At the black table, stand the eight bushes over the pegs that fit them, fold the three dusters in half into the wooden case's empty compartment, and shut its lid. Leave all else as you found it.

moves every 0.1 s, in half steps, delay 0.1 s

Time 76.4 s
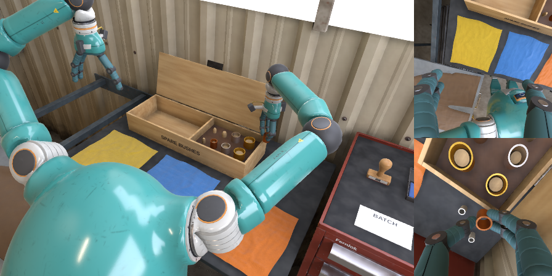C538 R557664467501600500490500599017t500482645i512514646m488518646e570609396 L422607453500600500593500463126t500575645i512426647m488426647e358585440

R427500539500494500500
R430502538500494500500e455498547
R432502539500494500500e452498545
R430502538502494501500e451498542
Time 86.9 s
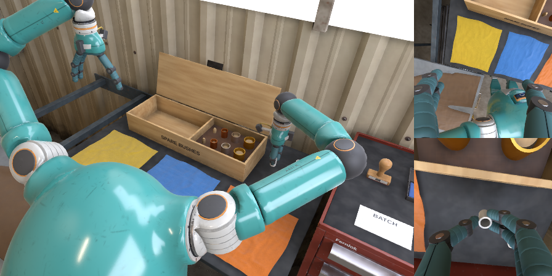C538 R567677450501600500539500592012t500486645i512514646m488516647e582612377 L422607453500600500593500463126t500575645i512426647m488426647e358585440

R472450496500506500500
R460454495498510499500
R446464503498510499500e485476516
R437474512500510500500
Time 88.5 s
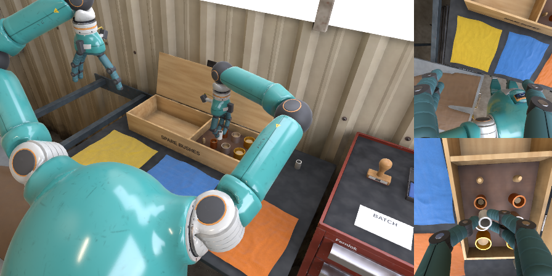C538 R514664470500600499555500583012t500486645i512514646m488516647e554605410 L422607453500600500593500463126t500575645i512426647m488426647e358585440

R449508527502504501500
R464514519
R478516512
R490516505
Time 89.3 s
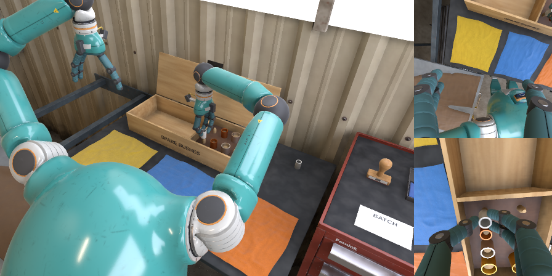C538 R503669476500600500557500582012t500486645i512514646m488516647e547608415 L422607453500600500593500463126t500575645i512426647m488426647e358585440

hold
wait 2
R500502500
R503506499
R503508499
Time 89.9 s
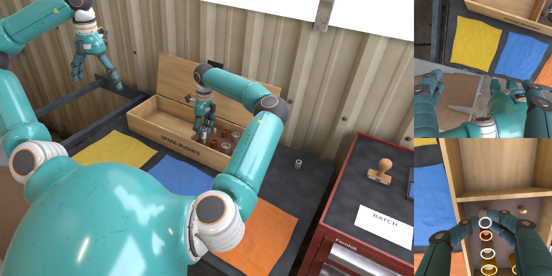C538 R503670476500600500557500582012t500486645i512514646m488516647e547609415 L422607453500600500593500463126t500575645i512426647m488426647e358585440

R503510499
R500510500501502498500
R500512500
R500510500500500500500
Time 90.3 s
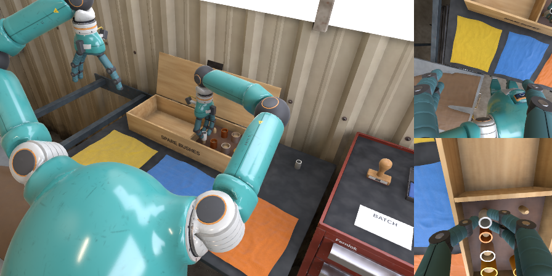C538 R504672475501600500558499582012t500486645i512514646m488516647e547610415 L422607453500600500593500463126t500575645i512426647m488426647e358585440

R500512500
R500510500
R500512500
R500512500
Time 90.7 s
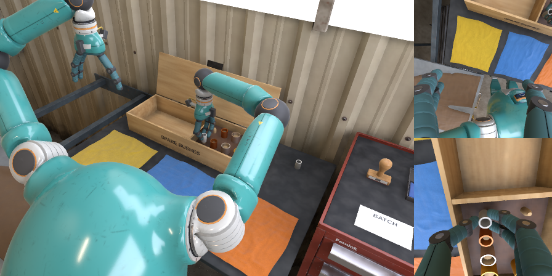C538 R504674475500600500557500582012t500486645i512514646m488516647e547611416 L422607453500600500593500463126t500575645i512426647m488426647e358585440

R500512500t500508497i500492497
R500510500
R500508500
R500510500t500510496i500492497m500491497
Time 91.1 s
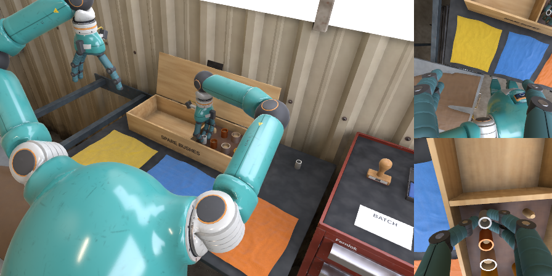C538 R503676475500600500557500582012t500486645i512514646m488515647e548612416 L422607453500600500593500463126t500575645i512426647m488426647e358585440

R500500500t500512495i500491496m500490496
hold
Rm500490497
hold
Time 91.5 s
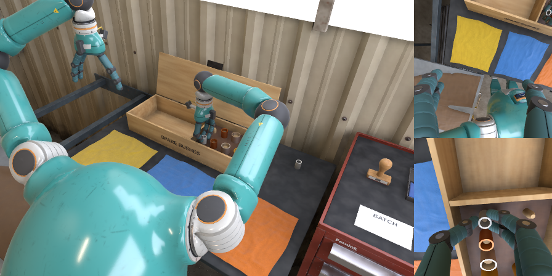C538 R503676475500600500557500582011t500486645i512513646m488515646e548612416 L422607453500600500593500463126t500575645i512426647m488426647e358585440

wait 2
Rt500507497i500495498m500495498
Rt500501500i500499500m500499500
Rt500499500i500501500m500501500
Rt500497500i500503500m500503500
Rt500496500i500504500m500504500
Ri500504500m500504500
Rt500496500
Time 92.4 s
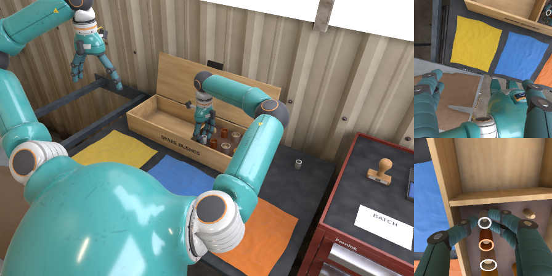C538 R503676475500600500557500582019t500482646i512517646m488518647e548612416 L422607453500600500593500463126t500575645i512426647m488426647e358585440

Rm500501500
hold
hold
Ri500501501
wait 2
R500494500t500496500i500505500m500504500
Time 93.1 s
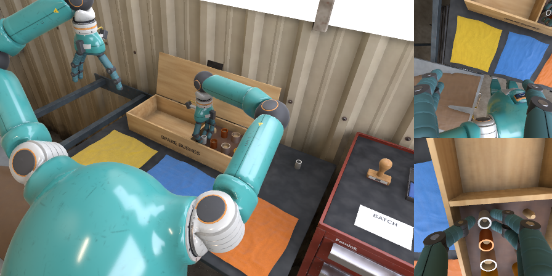C538 R503676475500600500557500582024t500479646i512520647m488520647e548612416 L422607453500600500593500463126t500575645i512426647m488426647e358585440

R500488500
R500478500t500496500m500504500
R503470499
R511466498
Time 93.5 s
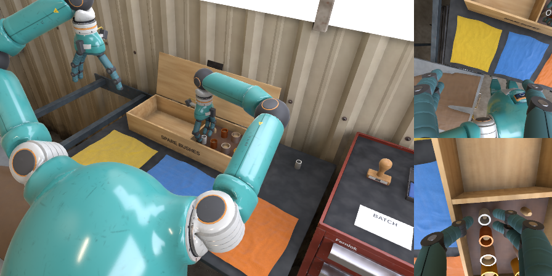C538 R504672475501600500557500582033t500475646i512524647m488524647e547610415 L422607453500600500593500463126t500575645i512426647m488426647e358585440

R523468494
R543474490
R562482485500498500500
R580492480e550494463
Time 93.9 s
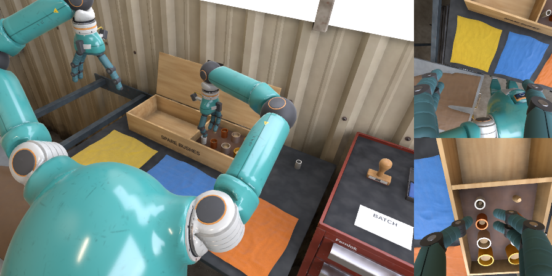C538 R512666473500600500557500582033t500474646i512525647m488524647e553608411 L422607453500600500593500463126t500575645i512426647m488426647e358585440

R592498476498498499500e554496457
R597498475500496500500e557502453
R599500476e553502451
R599500476500498500500
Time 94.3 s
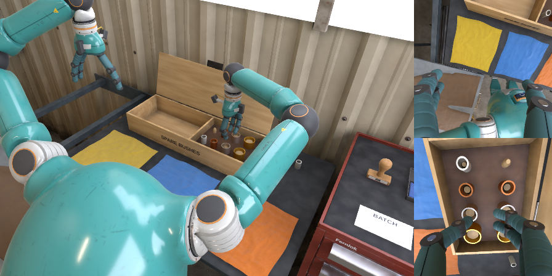C538 R533666468500600500555500583033t500474646i512525647m488524647e565608401 L422607453500600500593500463126t500575645i512426647m488426647e358585440

R597500475
R597500475498498499500
R599500476498498499500
R595504478500498500500e528502461
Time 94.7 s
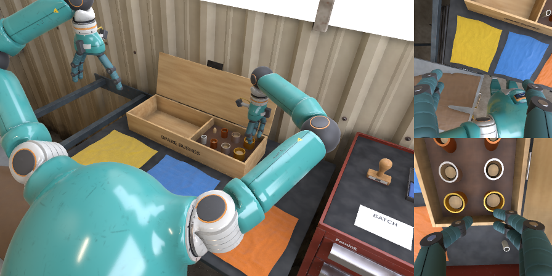C538 R554666462500600500554500584033t500474646i512525647m488524647e574609391 L422607453500600500593500463126t500575645i512426647m488426647e358585440

R593510482500498500500
R591516485501498498500
R589522488
R588524490500498500500
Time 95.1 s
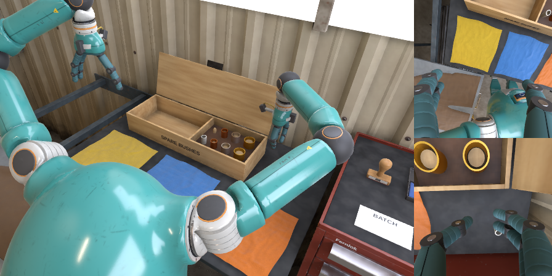C538 R574669459501600500553500585033t500474646i512525647m488524647e579612384 L422607453500600500593500463126t500575645i512426647m488426647e358585440

R585528491500498500500
R574530493
R560532496501498498500
R541536496e503510502
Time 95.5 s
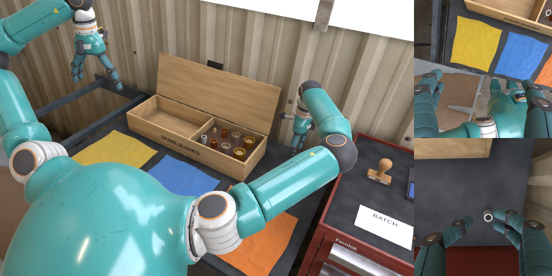C538 R590675457500600500552500585033t500474646i512525647m488524647e581616383 L422607453500600500593500463126t500575645i512426647m488426647e358585440

R524538496
R512538500
R504540501
R500538500
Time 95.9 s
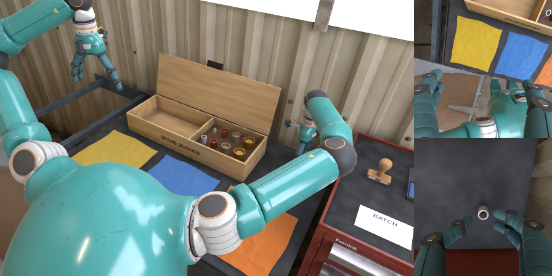C538 R593684457501600500552500586033t500474646i512525647m488524647e581619383 L422607453500600500593500463126t500575645i512426647m488426647e358585440

R498532499
R498522499
R500514500
hold
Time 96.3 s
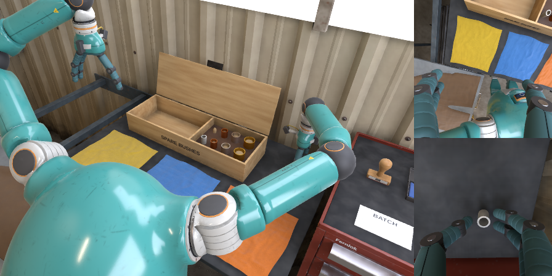C538 R593689456501600500552499586033t500474646i512525647m488524647e581621383 L422607453500600500593500463126t500575645i512426647m488426647e358585440

hold
hold
Rt500506500i500495500m500494500
R500500500
Ri500495500
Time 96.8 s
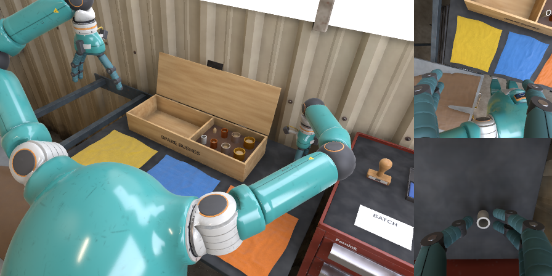C538 R593689457501600500552499586026t500478646i512522647m488521647e581621383 L422607453500600500593500463126t500575645i512426647m488426647e358585440

Rt500506500i500495500m500494500
Rt500506500i500495500m500494500
Ri500495500m500494500
Ri500495500m500494500
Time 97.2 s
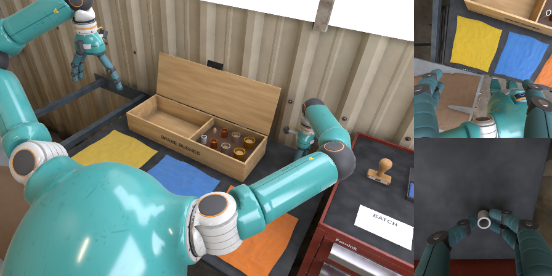C538 R593689457501600500552499586016t500484646i512516647m488516647e581621383 L422607453500600500593500463126t500575645i512426647m488426647e358585440

Rt500500499i500495500m500499500
Ri500495500m500500499
Ri500494500
Ri500499500m500497499
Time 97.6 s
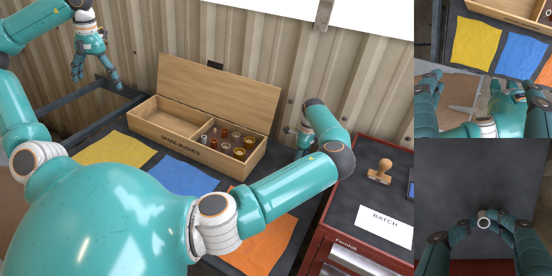C538 R593689457501600500552499586014t500483646i512512647m488516647e581621383 L422607453500600500593500463126t500575645i512426647m488426647e358585440

Rt500506498i500497498m500493498
Rt500510496i500495497m500491497
Rt500511496i500494497
hold
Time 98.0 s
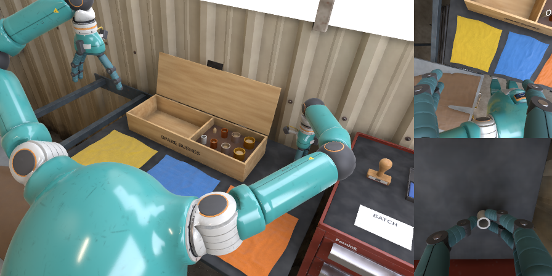C538 R593689457501600500552499586011t500484645i512511646m488514647e581621383 L422607453500600500593500463126t500575645i512426647m488426647e358585440

Rt500509497
Rm500492497
Rt500509497i500494498
hold
R500496500t500510496m500491497
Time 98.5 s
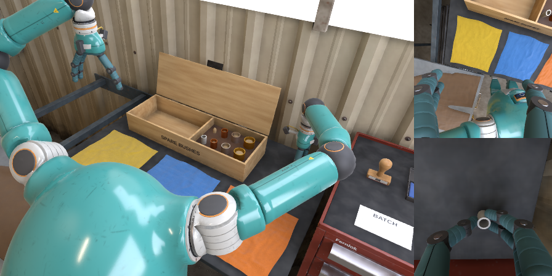C538 R593689457501600500552499586011t500484645i512511646m488514647e581621383 L422607453500600500593500463126t500575645i512426647m488426647e358585440

R500490500
R500480500i500493497
R500470500m500490497
R494460501t500511496
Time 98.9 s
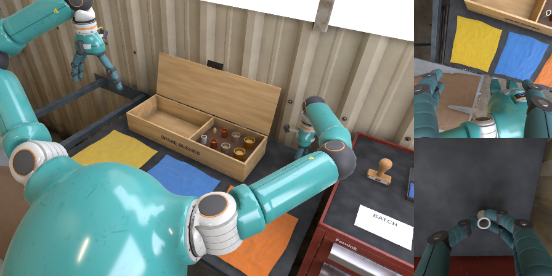C538 R593685456501600500552499586011t500484645i512511646m488514647e581620383 L422607453500600500593500463126t500575645i512426647m488426647e358585440

R486454503
R473452504i500493497m500490496
R460454507e492474505
R447458508i500492497m500489496e491476506
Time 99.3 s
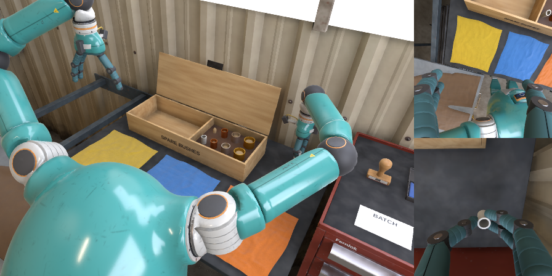C538 R588675457501600500552499586011t500485645i512510646m488514647e580615383 L422607453500600500593500463126t500575645i512426647m488426647e358585440

R436460511497502501500t500512495e487478508
R431464510e486480515
R429466514e485482516
R430474519e482488524
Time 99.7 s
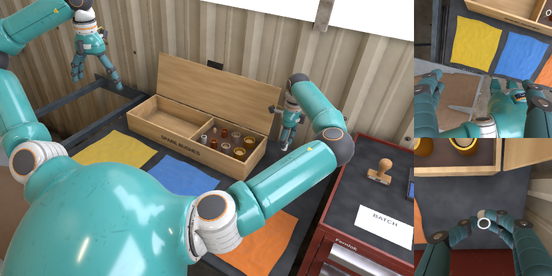C538 R574667460501600499553500585011t500485645i512510646m488514647e578611386 L422607453500600500593500463126t500575645i512426647m488426647e358585440

R429480525e477488528
R430486531502502501500
R429496535
R432498539
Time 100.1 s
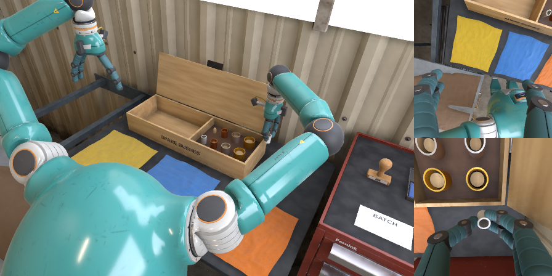C538 R558664466501600500553500585011t500485645i512510646m488514647e572609393 L422607453500600500593500463126t500575645i512426647m488426647e358585440

R431500541
R431502541
R429502540e454496544
R430500538500502500500
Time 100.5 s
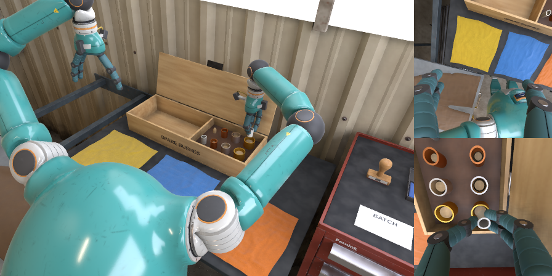C538 R543664475500600500553500585011t500485645i512510646m488514647e563610404 L422607453500600500593500463126t500575645i512426647m488426647e358585440

R432500539
R431502541
R431502541
R430502538
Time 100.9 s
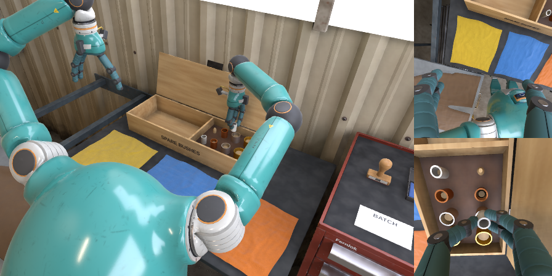C538 R528665484501600500554500584011t500485645i512510646m488514647e551611413 L422607453500600500593500463126t500575645i512426647m488426647e358585440

R436502537
R443506532e440502530
R458512525
R473516516
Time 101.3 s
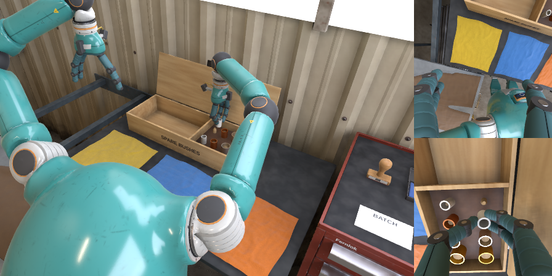C538 R516666491501600500554500584011t500485645i512510646m488514647e538612420 L422607453500600500593500463126t500575645i512426647m488426647e359585440

R486516510
R493516503
R497512501500502500500
hold
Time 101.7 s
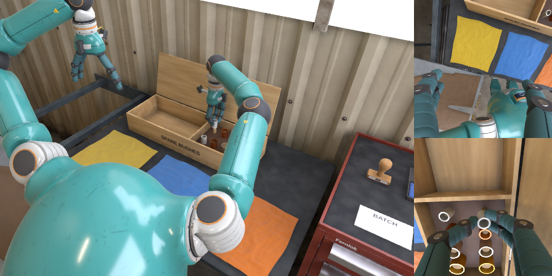C538 R514669492501600500554500584011t500485645i512510646m488514647e537614421 L422607453500600500593500463126t500575645i512426647m488426647e359585440

R500502500
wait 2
R502502501
hold
R501504503
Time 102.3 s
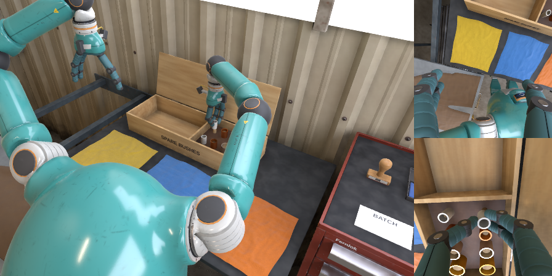C538 R514670492501600500555500584011t500485645i512510646m488514647e537614421 L422607453500600500593500463126t500575645i512426647m488426647e359585440

R502506504
R502510504
R502510501
R500510500
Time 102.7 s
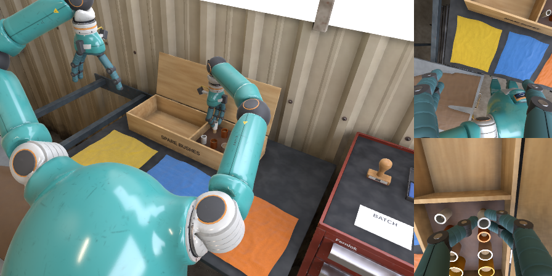C538 R515671493501600500555500584011t500485645i512510646m488514647e536615422 L422607453500600500593500463126t500575645i512426647m488426647e359585440

R500508500
R500510500
R500510500
R500510500
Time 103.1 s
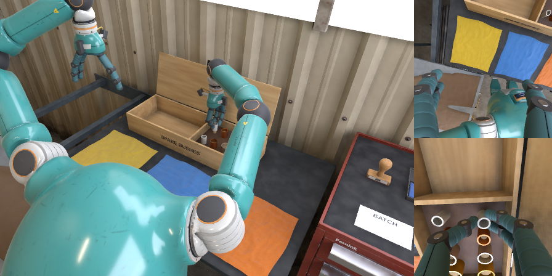C538 R515673493501600500555500584011t500485645i512510646m488514647e537616422 L422607453500600500593500463126t500575645i512426647m488426647e358585440

R500510500
R500510500
R500510500
R500510500
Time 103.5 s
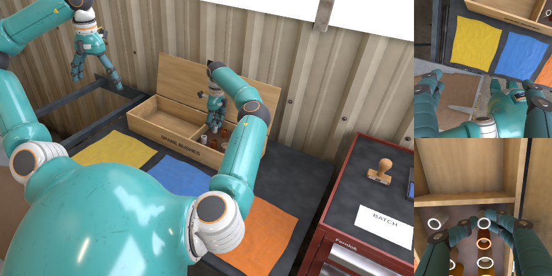C538 R515675493501600500555500584011t500485645i512510646m488514647e537617422 L422607453500600500593500463126t500575645i512426647m488426647e359585440

R500510500
R502512501
R502500501
hold
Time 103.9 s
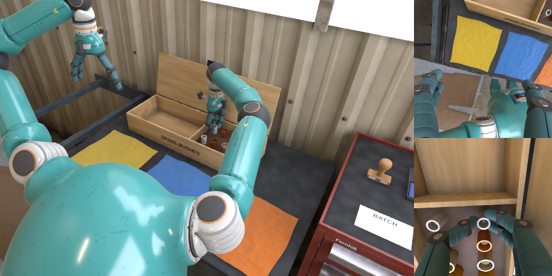C538 R515676493501600500555500584010t500484645i512510646m488513647e537618422 L422607452500600500593500463126t500575645i512426647m488426647e358585440

hold
hold
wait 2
Rt500508497i500496498m500493497
Rt500501500i500499500m500499500
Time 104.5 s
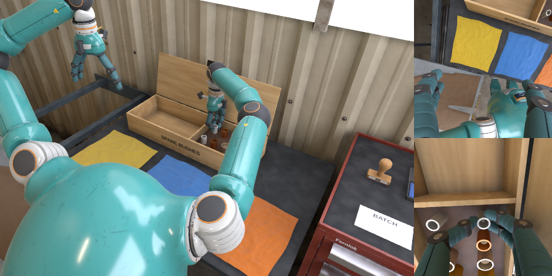C538 R515676493501600500555500584011t500484645i512510646m488514647e537618422 L422607453500600500593500463126t500575645i512426647m488426647e359585440

Rt500499500i500501500m500501500
Rt500497500i500502500m500503500
Rt500497500i500504500m500504500
Rt500496500i500508500m500506500
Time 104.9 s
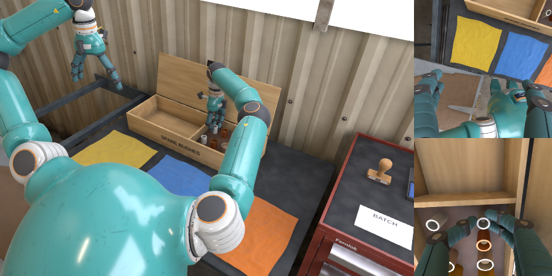C538 R515676493501600500555500584016t500481645i512512646m488516647e537618422 L422607453500600500593500463126t500575645i512426647m488426647e359585440

Rt500496500i500508500m500504500
Rt500499500
hold
hold
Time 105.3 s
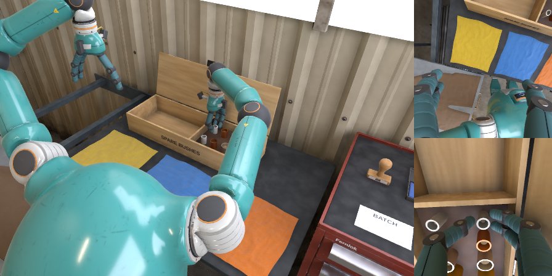C538 R515676493501600500555500584024t500479645i512520646m488520647e537618422 L422607453500600500593500463126t500575645i512426647m488426647e359585440

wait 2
R500490500
R500480500
R497468498
R494464494
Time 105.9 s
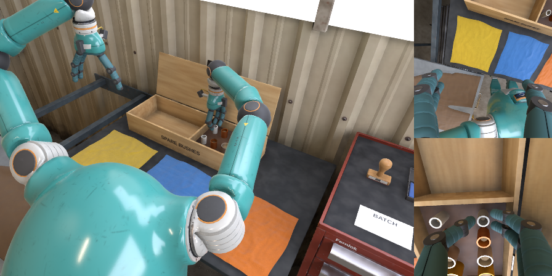C538 R514672493501600500555500584024t500479645i512520646m488520647e537616422 L422607453500600500593500463126t500575645i512426647m488426647e359585440

R491468492
R491476492
R494486494
hold
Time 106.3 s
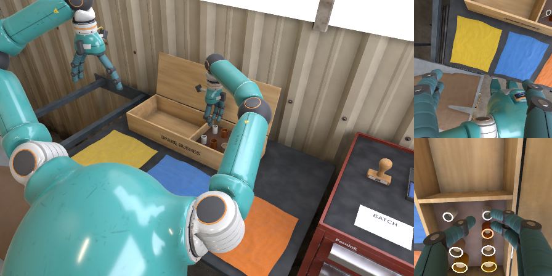C538 R513667491501600500555500584024t500479645i512520646m488520647e537613421 L422607453500600500593500463126t500575645i512426647m488426647e359585440

hold
hold
R494500498t500491500i500508501m500508500 L496506502500504500500t500492500i500509500m500509500
R484500495t500487500i500513501m500513500 L493514507500510500500t500488500i500512500m500512500
R472498489t500488500 L487524513500516500500t500489500i500511500m500511500
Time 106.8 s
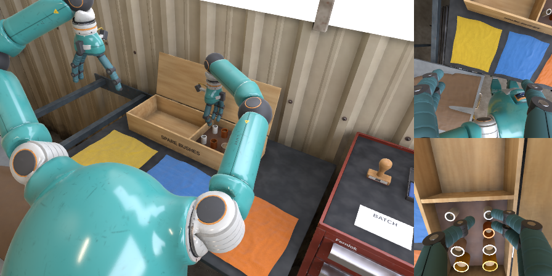C538 R511667491501600500555500584036t500473646i512525647m488526647e537613421 L421608453500600500592500460118t500569646i512434647m488434647e358586440

R462498482i500508500 L481534519500524500500t500491499i500511499m500511499
R452496478 L475544524500530500500t500493500i500511500m500511500e478542512
R446496477 L474548526500534500500t500494500i500511500m500511500e476544511
R440496475 L471552529500536500500t500494500i500512500m500512500
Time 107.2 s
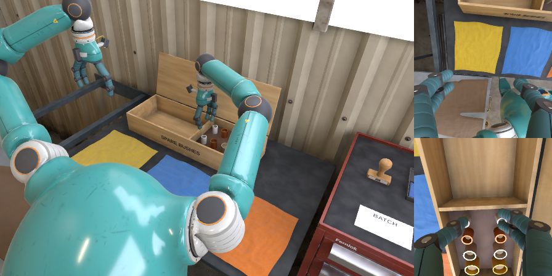C538 R501666486501600500555500584050t500466646i512533647m488533647e536611421 L416617458500600500581500442095t500558646i512446647m488446647e353594442

R441496473e486484500 L473552527500536500500t500493500i500512500m500512500
R443498475 L473552527500536500500t500493500i500512500m500512500
R443496475 L471552529502536501500t500492500i500512500m500512500
R441496473 L471552529502536501500t500491500i500510500m500510500
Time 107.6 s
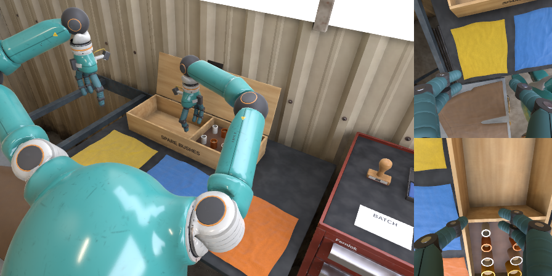C538 R489665481501600500555499584050t500466646i512533647m488533647e533609421 L410628464500600500563500422074t500551646i512460647m488460647e347600440

R443496475 L473552527500538500500t500491500i500505500m500505500
R443498475 L473550527501538498500t500491500i500504500m500504500
R443498475 L473550527501536498500t500491500
R444502473 L475552524500536500500t500498500i500504500m500504500
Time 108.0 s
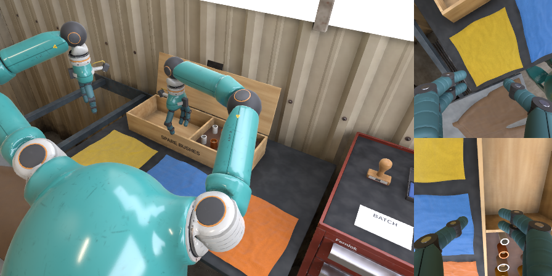C538 R476665476501600500555499584050t500466646i512533647m488533647e528607422 L405639470500600500539500408057t500540646i512466647m488466647e342605438

R445506471e473492504 L477552521500536500500t500488498i500511498m500511498
R448512471e473494504 L481552519502536501500t500498500i500501500m500501500
R448518471e473496504 L483550515502536501500t500487498i500507499m500507499
R450520470e475502505 L487550513500536500500t500501501i500495501m500495501
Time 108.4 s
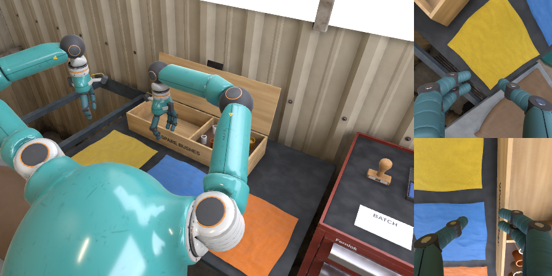C538 R465667469501600500555500584050t500466646i512533647m488533647e522606423 L400651474500600500513500401045t500533645i512471646m488471646e339608435

R449520469 L487550513500538500500
R450524467 L487552513500538500500
R449522469 L487550513500536500500t500502500i500497500m500497500
R450522470 L487550513500536500500
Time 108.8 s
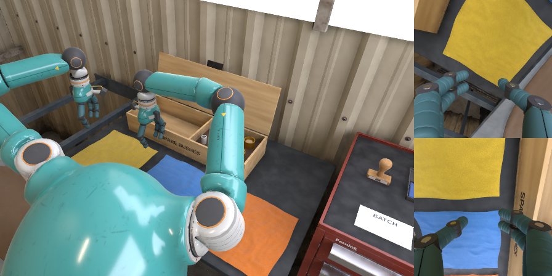C538 R453672463501600500555499584050t500466646i512533647m488533647e517608424 L398662477500600500486500401049t500534646i512468647m488468647e337610434

R450522470 L487550513502536501500
R449522469 L488550511502536501500
R450520467 L488548511500536500500
R455518471 L488544511500532500500
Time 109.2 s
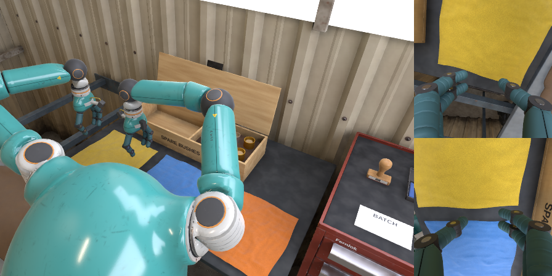C538 R443676456501600500555499584050t500466646i512533647m488533647e509609425 L395672480500600500460500409050t500534646i512467647m488467647e337612434

R462516478 L489538510500526500500
R472512484e477500499 L493528507500520500500
R483508489e484498499 L497518505500514500500
Re493498500 L499508502
